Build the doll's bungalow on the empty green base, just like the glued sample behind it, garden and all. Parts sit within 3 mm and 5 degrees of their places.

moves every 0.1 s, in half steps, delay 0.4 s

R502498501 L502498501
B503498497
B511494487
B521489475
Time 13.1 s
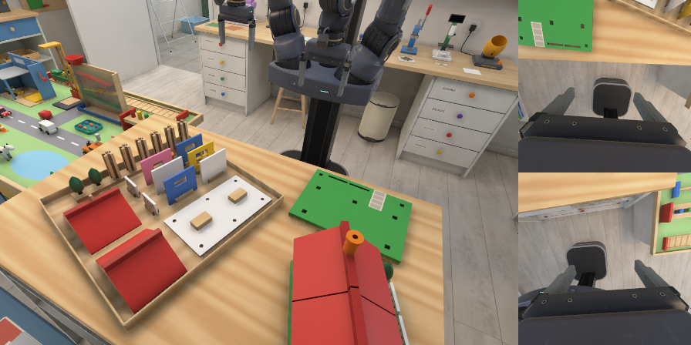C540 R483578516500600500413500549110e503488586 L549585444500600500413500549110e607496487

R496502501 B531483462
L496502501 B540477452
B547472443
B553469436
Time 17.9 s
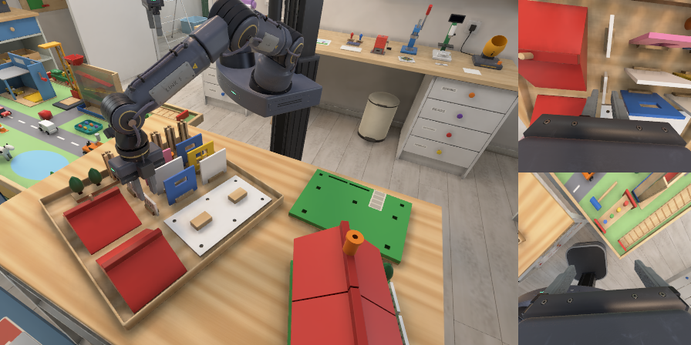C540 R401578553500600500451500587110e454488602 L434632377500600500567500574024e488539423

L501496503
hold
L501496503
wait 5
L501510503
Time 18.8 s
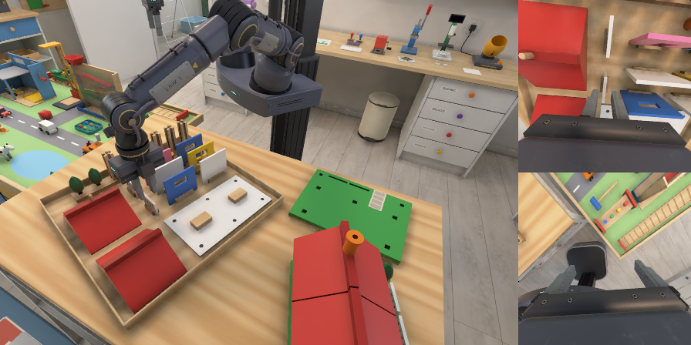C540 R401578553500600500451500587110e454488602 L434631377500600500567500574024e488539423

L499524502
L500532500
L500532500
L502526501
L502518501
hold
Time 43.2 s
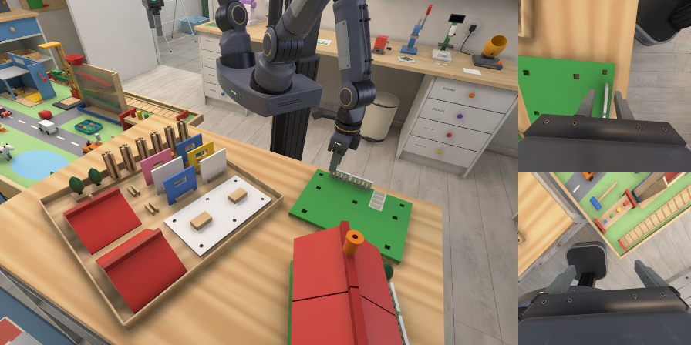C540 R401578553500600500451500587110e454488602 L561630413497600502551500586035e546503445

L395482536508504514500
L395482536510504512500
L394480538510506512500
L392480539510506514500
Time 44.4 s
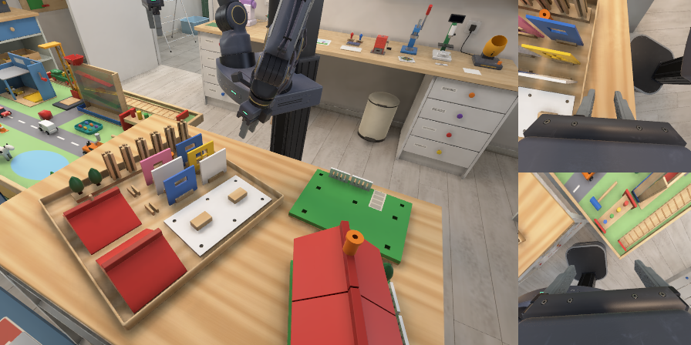C540 R401578553500600500451500587110e454488602 L492618436473594523561498579035e534495452

L395480536510504514500
L402480534510504514500
L409484533509504512500
L426496526505504510500
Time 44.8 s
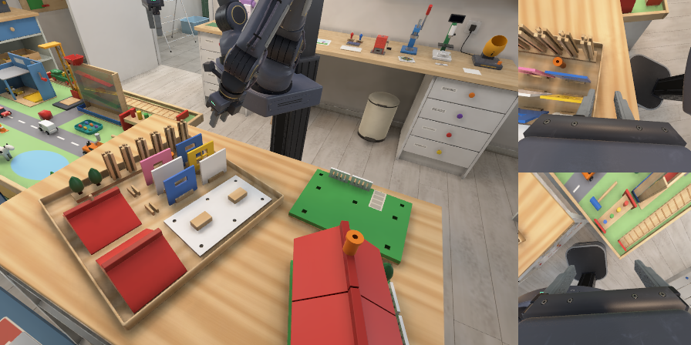C540 R401578553500600500451500587110e454488602 L469614444466589531564498577035e529498447

L444508520504502508500
L470516512502500505500
L490520505
L500514500
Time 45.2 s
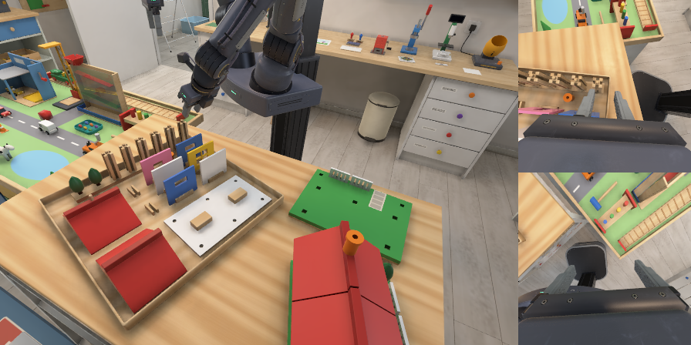C540 R401578553500600500451500587110e454488602 L448611451460583538567499574035e521502441

hold
hold
hold
hold
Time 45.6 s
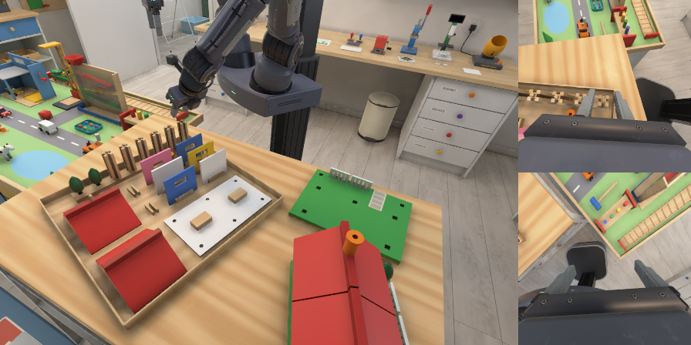C540 R401578553500600500451500587110e454488602 L440614454457581540568500574035e516507436

hold
hold
L504498501
hold
L502500501
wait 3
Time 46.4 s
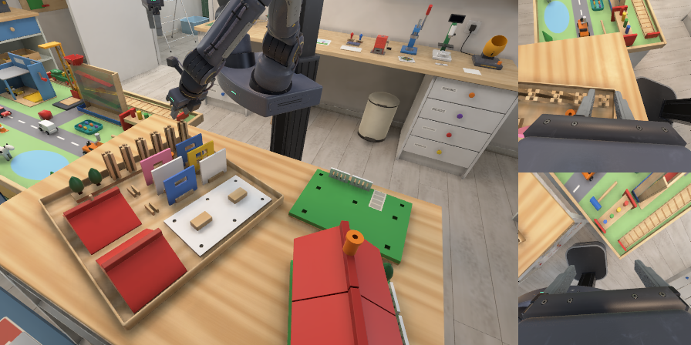C540 R401578553500600500451500587110e454488602 L440614453457581539568500574035e516507436

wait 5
L502514501
L502532501
L502544501
L501544503502500501500
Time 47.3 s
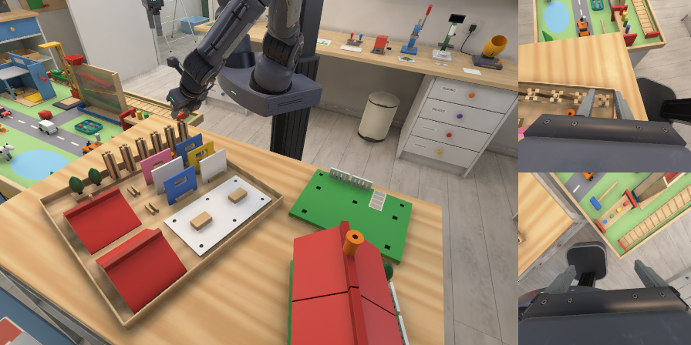C540 R401578553500600500451500587110e454488602 L440615453457581539568500574035e516507436

L501536503
L502524501
L502510501
hold
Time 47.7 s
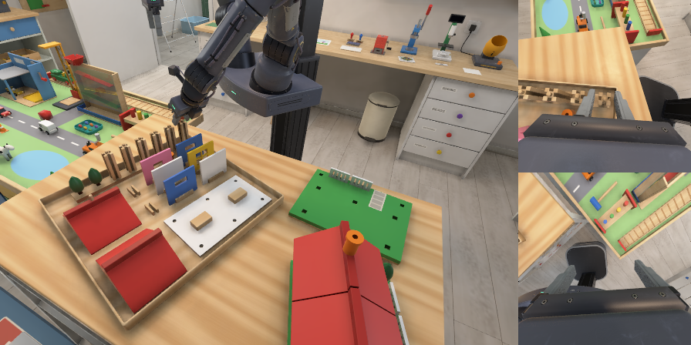C540 R401578553500600500451500587110e454488602 L440622453457581540568500574035e514511432

hold
L501498503500500500465
hold
hold
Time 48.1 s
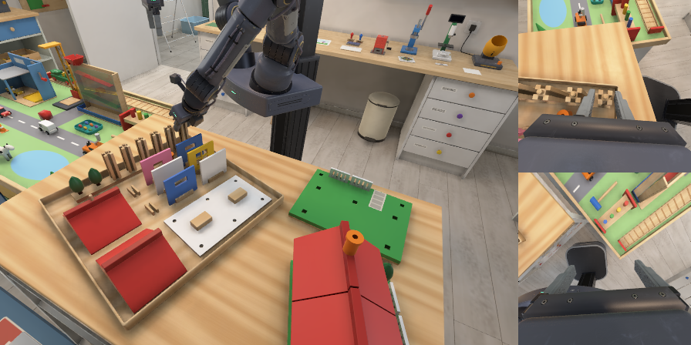C540 R401578553500600500451500587110e454488602 L440626453457581540568500574035e512516428

hold
hold
hold
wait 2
L502480501
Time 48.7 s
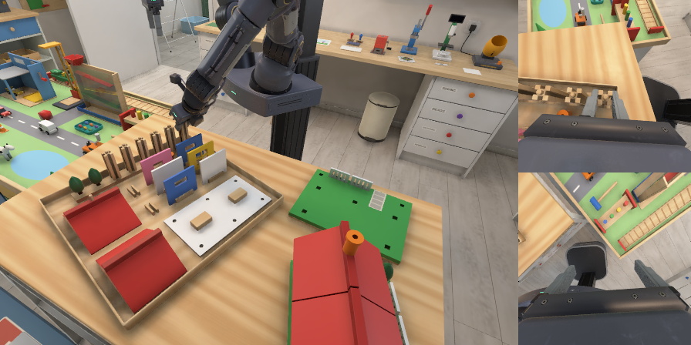C540 R401578553500600500451500587110e454488602 L440626454457581540568500574023e512516428

L503458499
L511436493498496499500
L523422485500492500500
L540418472500486500500
L555420460500480500500
L567432452500476500500
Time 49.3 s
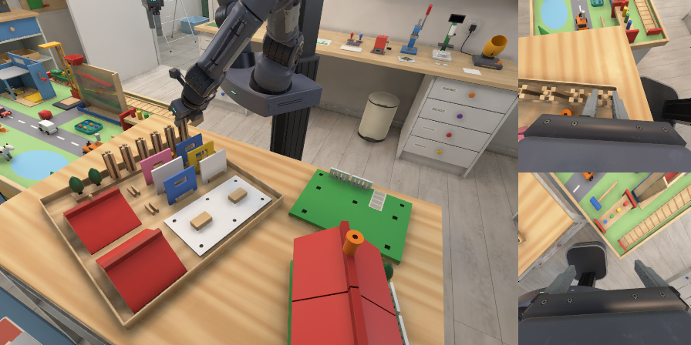C540 R401578553500600500451500587110e454488602 L440621453457581540567500574023e514513431

L573450446502474501500
L580472440502470501500
L586490434500468500500
L589500432500468500500
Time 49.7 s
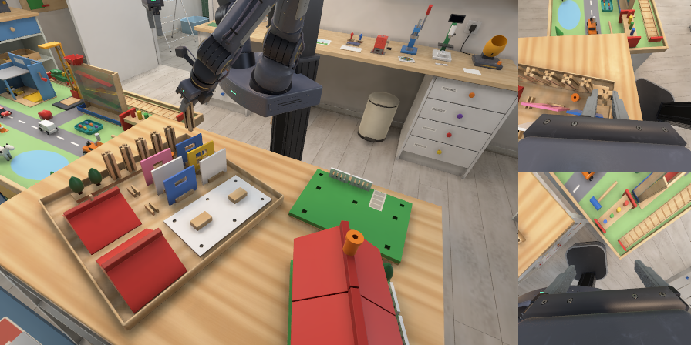C540 R401578553500600500451500587110e454488602 L450604446452581534558500582023e526500443

L591500433500468500500
L588500434498468499500
L587502436498470499500
L591508433500468500500
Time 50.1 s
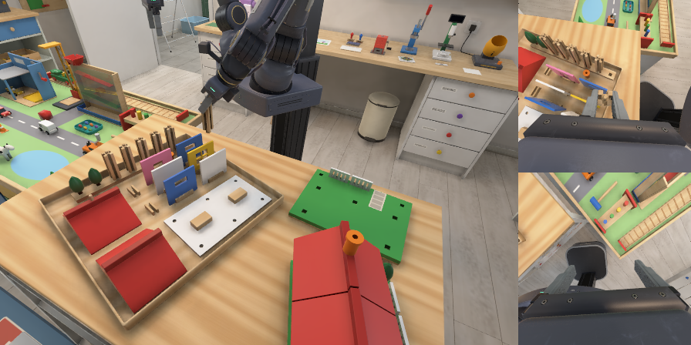C540 R401578553500600500451500587110e454488602 L467599433445581523538500592023e535493456

L588510434500468500500
L588512434500468500500
L590510435500468500500
L590510435500468500500
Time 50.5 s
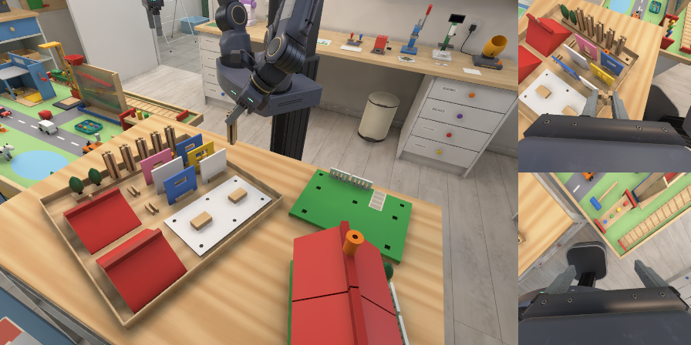C540 R401578553500600500451500587110e454488602 L486599418441580509516500599023e538492460

L591510433500468500500
L591512433499468497500
L590510435499468497500
L590510435500468500500
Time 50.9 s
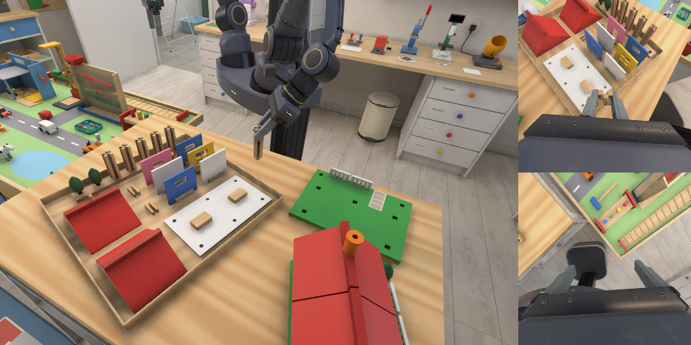C540 R401578553500600500451500587110e454488602 L505602404441580495492500600023e540494457

L590510435500468500500
L592510434498466499500
L590510435498466499500
L592510434500466500500
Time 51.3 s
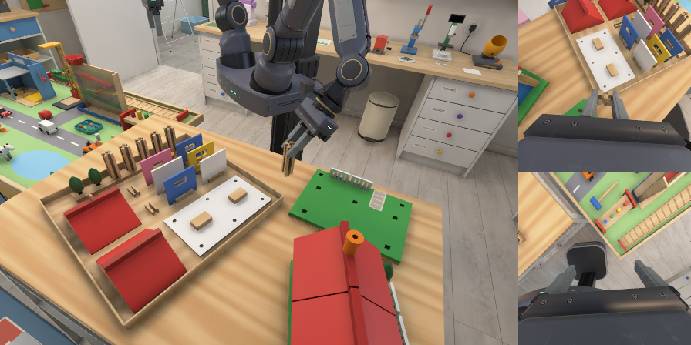C540 R401578553500600500451500587110e454488602 L524604389444581482469500595023e543498451

L592510436500468500500
L594510434498468499500
L594510434498468499500
L594510436498468499500
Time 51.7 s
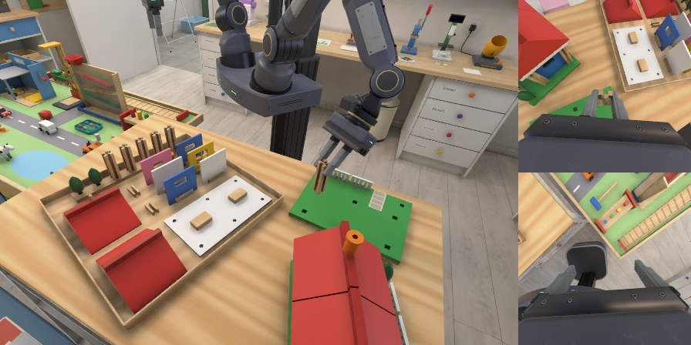C540 R401578553500600500451500587110e454488602 L544607375450581469446500584023e547504444

L592510436498468499500
L588510441500468500500
L574514448500472500500
L554526464498480499500
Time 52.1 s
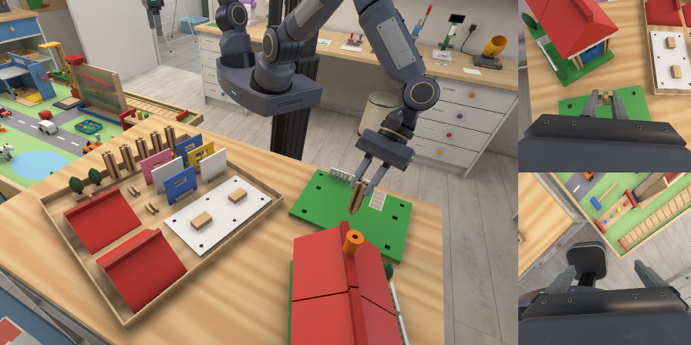C540 R401578553500600500451500587110e454488602 L564609361459581458428500570023e552512437

L531540479498488499500
L511536493
L503528499
hold
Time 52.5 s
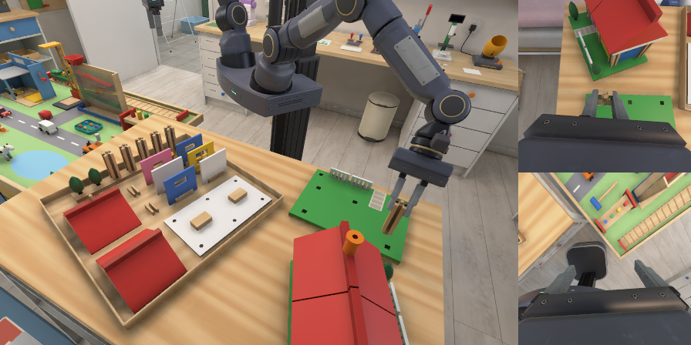C540 R401578553500600500451500587110e454488602 L581613348468581451415499553023e558523431

L499502502
hold
hold
hold
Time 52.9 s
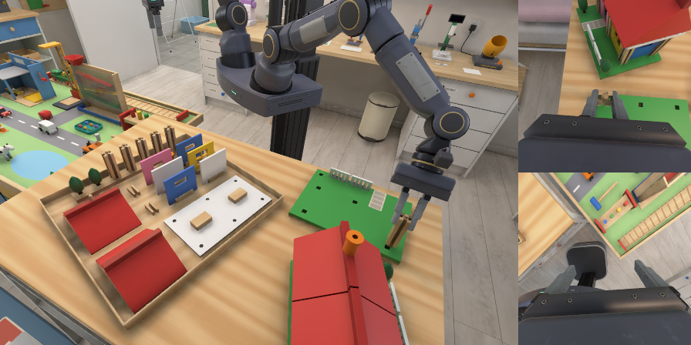C540 R401578553500600500451500587110e454488602 L584620347470581449414500550023e560530428

hold
L499496504
hold
hold
L499498502
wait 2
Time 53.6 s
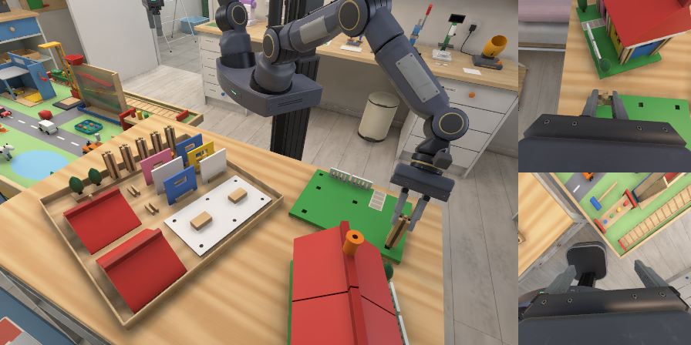C540 R401578553500600500451500587110e454488602 L584620347470581449414500550023e560530428

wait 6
L499500502
L501504504500498500500
L501508504
L501508503
L499508502
L499508502
L499510502
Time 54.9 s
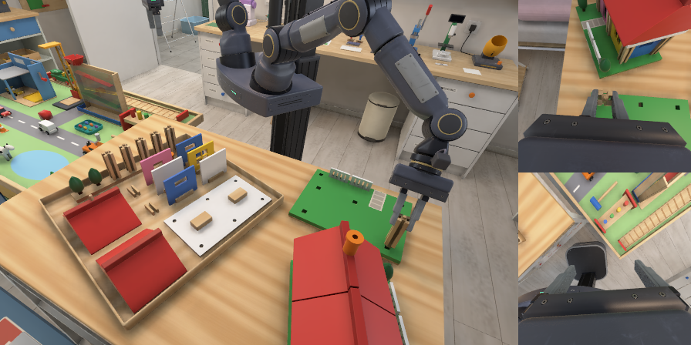C540 R401578553500600500451500587110e454488602 L583621347470581449413500550023e560530428

L501512503
L499510502
L499506502
L499502502
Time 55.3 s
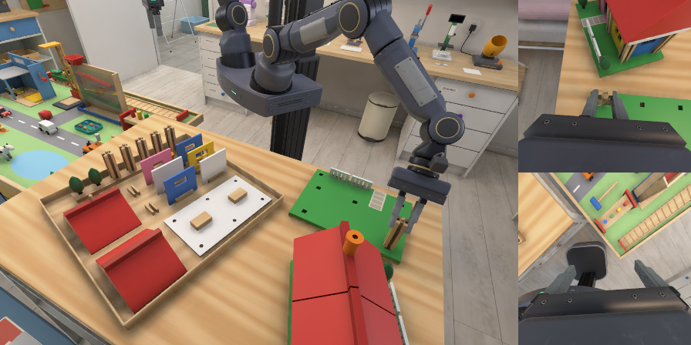C540 R401578553500600500451500587110e454488602 L583623347471581449413500550023e561531428

hold
hold
L499502502500500500512
hold
hold
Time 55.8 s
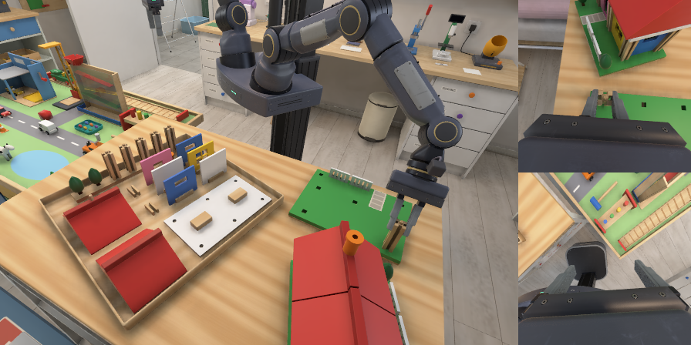C540 R401578553500600500451500587110e454488602 L583625347470581449413500550023e561533427

hold
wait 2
L501496503
hold
hold
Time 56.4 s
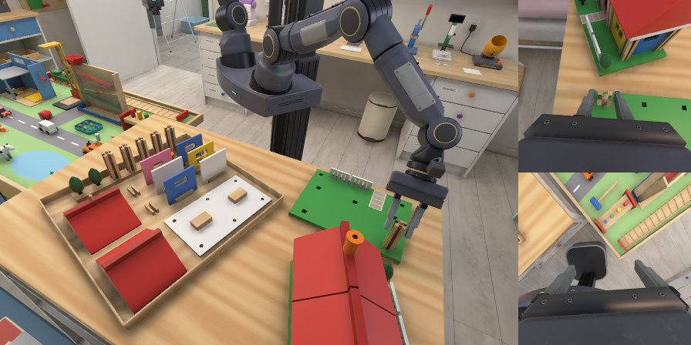C540 R401578553500600500451500587110e454488602 L583626347470581449413500550035e561533427

hold
L499478502
L499458502
L499434502
L495426507
L468442524503502499500
L437468543508502496500
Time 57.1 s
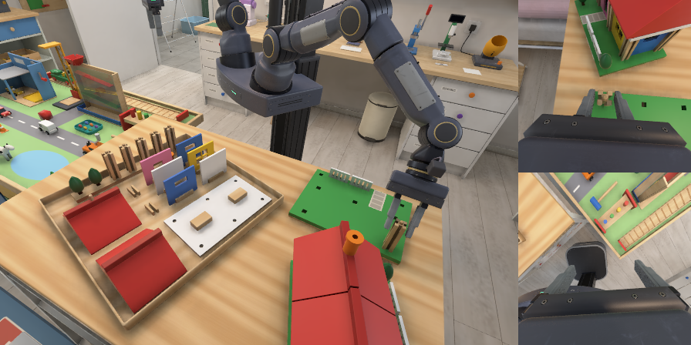C540 R401578553500600500451500587110e454488602 L583625347470581449413500550035e561532427

L416486554508504495500
L410494559509504493500
L405498561509504493500
L408498560509504493500
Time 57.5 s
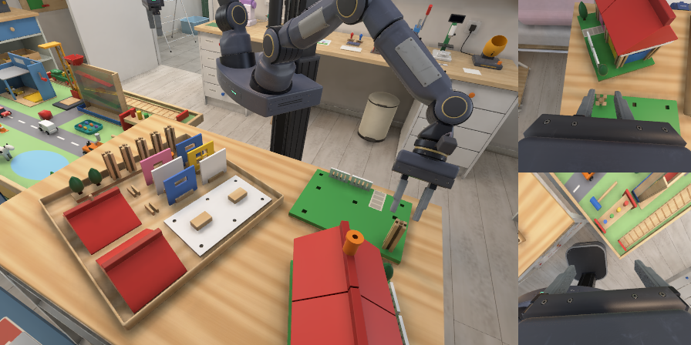C540 R401578553500600500451500587110e454488602 L581612349471581449413500550035e557523431

L407500562510506495500
L407500562510504495500
L409498562509504493500
L410498561509504493500
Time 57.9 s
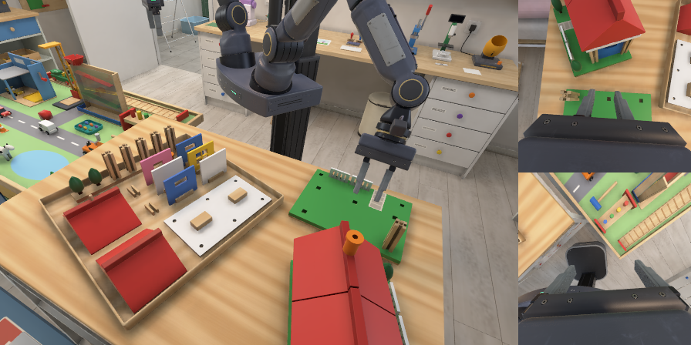C540 R401578553500600500451500587110e454488602 L562610360474586455415501552035e547509438

L410498561508504495500
L407500562510504495500
L407498562511504493500
L408498560509504493500
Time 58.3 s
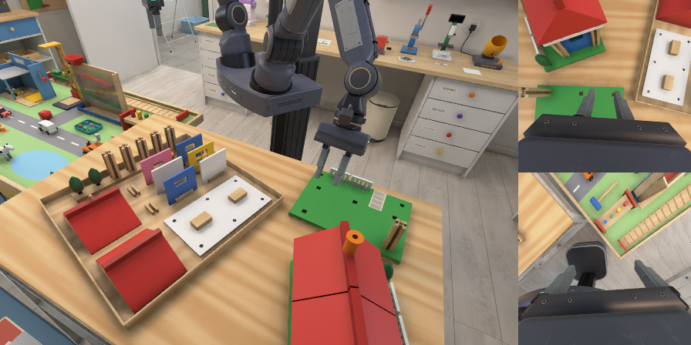C540 R401578553500600500451500587110e454488602 L542610373477590462416501555035e539500446

L408498560509504493500
L410498561510504495500
L410498561510504495500
L407498562509504493500
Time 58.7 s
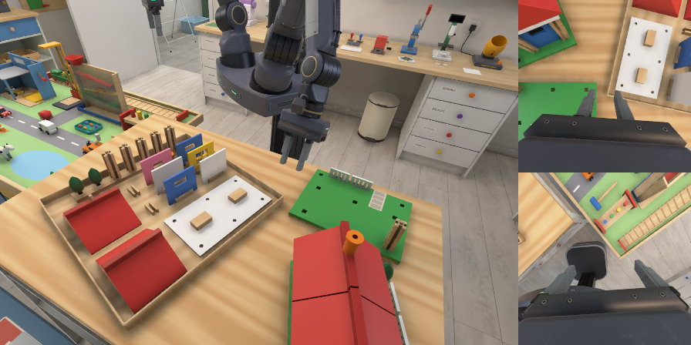C540 R401578553500600500451500587110e454488602 L522610386480593469418501557035e534494453

L407498562509504493500
L410500561508504495500
L408498560508504495500
L408498560511504493500
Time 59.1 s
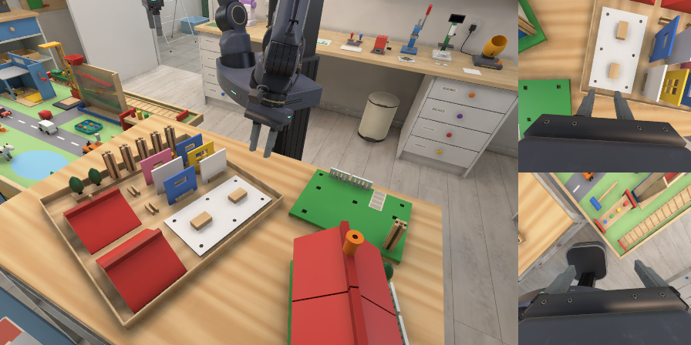C540 R401578553500600500451500587110e454488602 L502610399484596476420501560035e529492457

L407498562511504493500
L409498562508502495500
L407498562508504495500
L410498561510504495500
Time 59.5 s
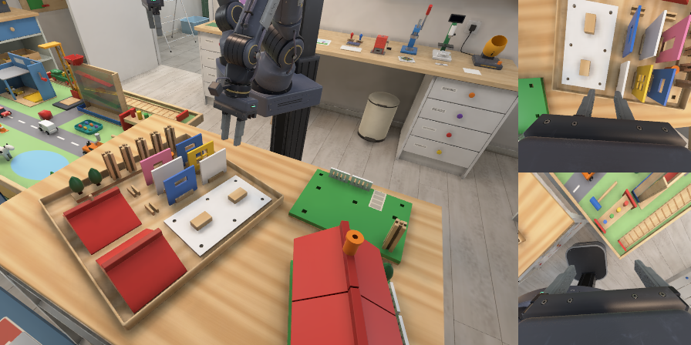C540 R401578553500600500451500587110e454488602 L483610411488598482422502562035e520491459

L410498559510504495500
L410498561508504495500
L415498556508504495500
L424500551508504495500
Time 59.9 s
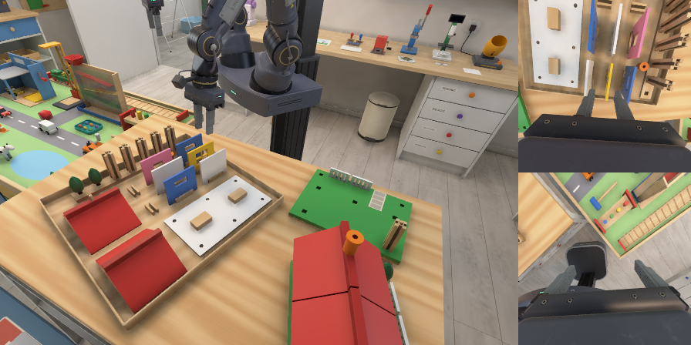C540 R401578553500600500451500587110e454488602 L462610424493599489424502565035e508492460

L438508541508502496500
L457518529505502498500
L477524517
L493522506
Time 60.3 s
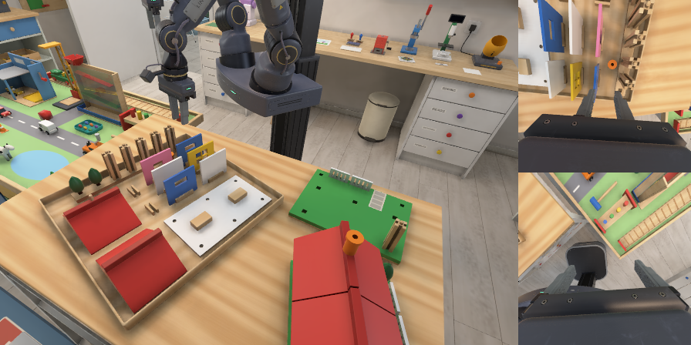C540 R401578553500600500451500587110e454488602 L443610436497600496426501567035e495495462

L500514500
hold
hold
hold
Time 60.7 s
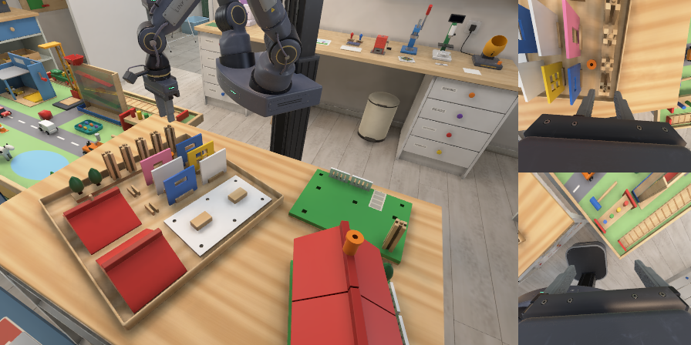C540 R401578553500600500451500587110e454488602 L433613443500600500427500568035e485499462

hold
hold
L504500499
hold
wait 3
